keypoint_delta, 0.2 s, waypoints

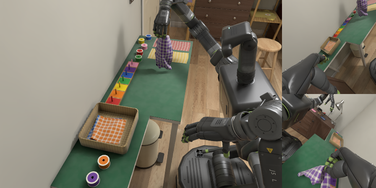R 126 522 1076, 0 100 0, -29 0 -96, 0, tips 16 40 124, 21 53 124, 4 51 122, -12 62 122, -28 65 109. L 193 514 352, 0 100 0, 81 0 -59, 96, tips 15 12 123, 21 -106 124, 4 -106 125, -13 -107 122, -28 -104 102. Base. Camera 1598, 0 67 75, 100 1 0

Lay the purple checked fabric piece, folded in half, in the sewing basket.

R500514498500500500500501500t501503499i500496499m501499500r500500500l500500500 L500500500500500500500500500
